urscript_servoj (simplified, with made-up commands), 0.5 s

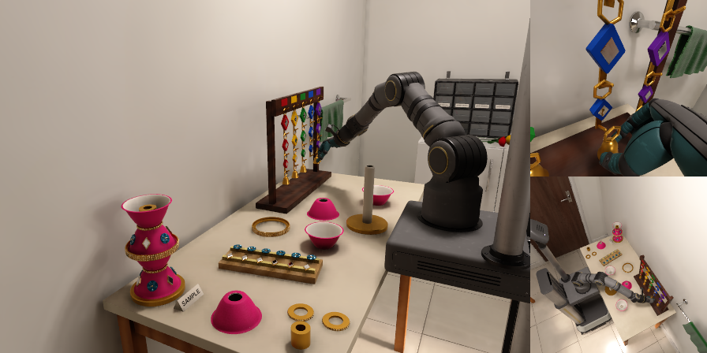R joints 44 50 -4 75 69 23 -33, 558 -384 114, 49 31 -82, 53 -85 -1, 8, tips 13 25 104, 13 53 105, 6 38 53. Torso joints 526. Base. Camera 17 1027 537, 46 -83 -31, -88 -47 -3
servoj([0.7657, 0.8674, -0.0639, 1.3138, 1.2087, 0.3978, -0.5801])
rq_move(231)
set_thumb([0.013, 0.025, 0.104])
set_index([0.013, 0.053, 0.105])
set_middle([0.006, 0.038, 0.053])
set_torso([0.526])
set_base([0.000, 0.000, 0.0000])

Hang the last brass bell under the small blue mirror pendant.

servoj([0.7107, 0.9554, -0.1009, 1.2040, 1.1707, 0.3896, -0.4851])
rq_move(255)
set_thumb([0.014, 0.036, 0.101])
set_index([0.015, 0.042, 0.102])
set_base([0.000, 0.000, -0.0001])
